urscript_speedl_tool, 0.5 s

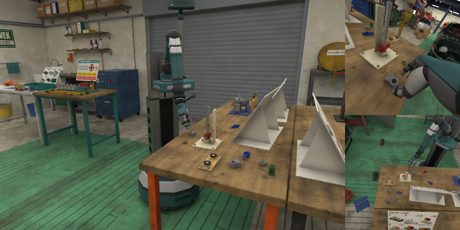R 83 410 1284, 34 94 -10, -29 1 -96, 27, tips 15 18 124, 15 76 125, 6 43 74. Base. Camera 471, -1 26 97, 100 2 0

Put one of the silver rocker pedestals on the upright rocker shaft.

speedl(in_tool([-0.010, 0.008, -0.003, 0.00, -0.01, 0.00]), a=5)
rq_move(183)
set_thumb([0.000, 0.000, 0.000])
set_index([0.000, 0.000, 0.000])
set_middle([0.000, 0.000, 0.000])
set_base([0.000, 0.000, 0.000])
